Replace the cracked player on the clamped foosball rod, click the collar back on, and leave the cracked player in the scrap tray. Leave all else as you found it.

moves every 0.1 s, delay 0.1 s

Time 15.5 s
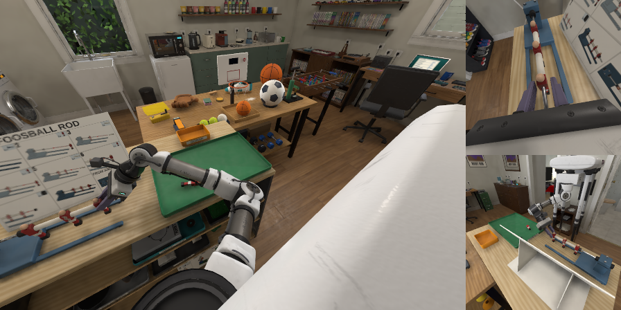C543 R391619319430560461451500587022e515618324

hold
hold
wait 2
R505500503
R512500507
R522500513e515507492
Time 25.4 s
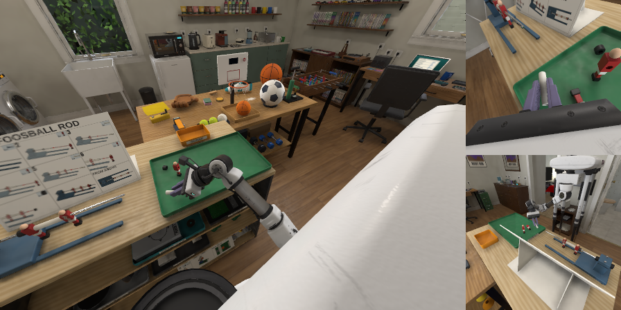C543 R446628336419559498497499600014e554634283

R501517500
R500510500
R500504500
hold
hold
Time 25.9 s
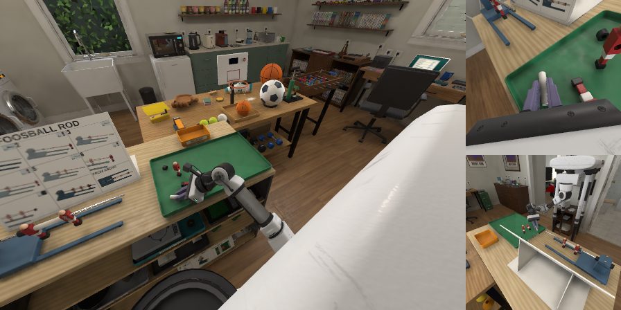C543 R447635336419559499499500600014e553638278

R500501500500500500528
hold
hold
hold
hold
hold
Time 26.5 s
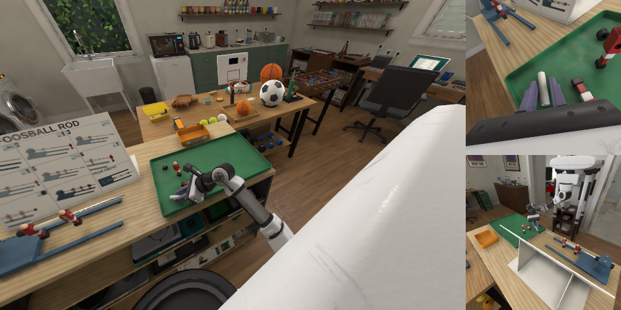C543 R447636336419559499499500600031e553638278

hold
hold
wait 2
R503494500
R507487500
R512477500
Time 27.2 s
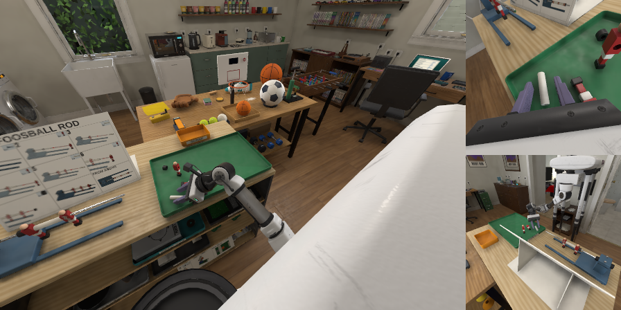C543 R448633336419559499499500600042e554637278

R514469500
R508467498500498500500
R497471495500496500500
R477478491500493500500
R461483487500491500500
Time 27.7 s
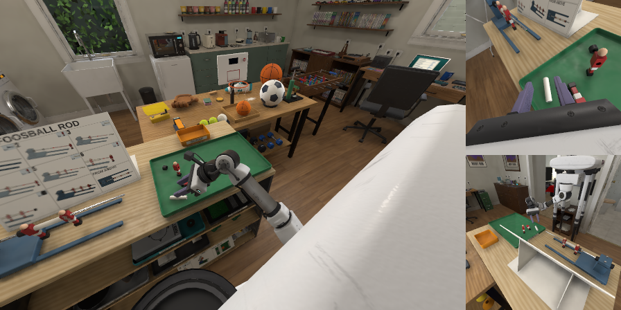C543 R448619335420559495494500600042e556628286

R451487485500489500500
R448488485500489500500
R447489485500489501500
R446489484500489501500
R446490484500489501500
